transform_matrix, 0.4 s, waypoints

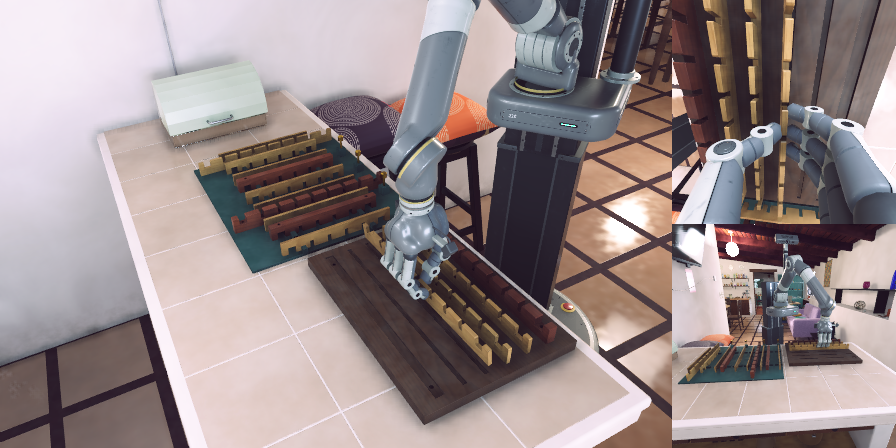R 630 -61 88, -8 3 -100, 84 -54 -8, 3, tips 0 -14 176, 30 12 178, 0 12 178, -30 12 178. Base. Camera 1379 244 794, -68 -45 -58, -51 86 -6
matrix: 0.542 0.837 -0.076 0.630 0.840 -0.541 0.030 -0.061 -0.016 -0.080 -0.997 0.088; gripper: 0.003; thumb: 0.000 -0.014 0.176; index: 0.030 0.012 0.178; middle: 0.000 0.012 0.178; ring: -0.030 0.012 0.178
base: 0.000 0.000 0.000

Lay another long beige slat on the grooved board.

matrix: 0.544 0.836 -0.071 0.630 0.839 -0.543 0.031 -0.062 -0.013 -0.076 -0.997 0.085; gripper: 0.000; thumb: 0.000 0.000 0.170; index: 0.030 0.004 0.175; middle: 0.000 0.006 0.176; ring: -0.030 0.005 0.175
